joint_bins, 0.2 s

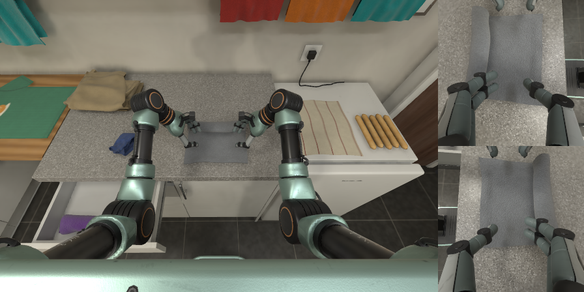R joints 25 -7 84 24 -100 6, 568 -73 227, 11 51 -85, 99 1 14, 44, tips 0 -31 146, 12 30 147, -12 30 147. L joints 24 -5 86 25 -100 6, 568 89 228, 12 -49 -86, -99 0 -14, 42, tips 0 30 146, 12 -30 147, -12 -29 147. Torso joints 840. Base. Head 0 56. Camera 125 0 829, 56 0 -83, 0 -100 0

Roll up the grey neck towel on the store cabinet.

117 126 141 127 125 128 75 128 130 127 128 126 127 128 126 127 117 126 140 127 125 130 75 128 128 128 128 128 128 128 129 128 128 128 128 128 128 128
